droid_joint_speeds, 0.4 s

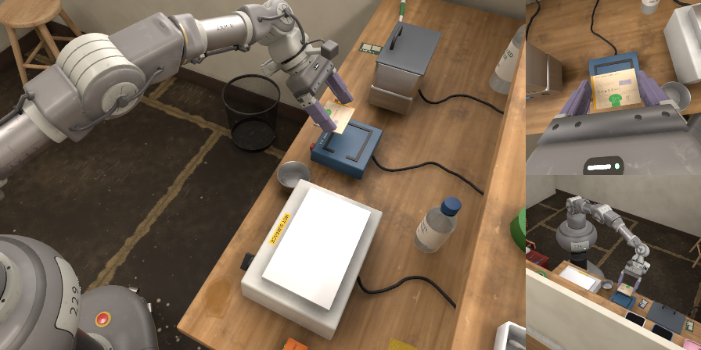R joints -20 68 10 40 -56 66 -91, 766 155 111, 48 -50 -72, -72 -70 0, 82. Torso joints 45. Camera 450 -373 715, 16 56 -81, 96 -30 -1

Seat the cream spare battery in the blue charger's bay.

[0.05, 0.27, -0.02, -0.33, 0.01, -0.05, -0.07, 0.19, 0.000]
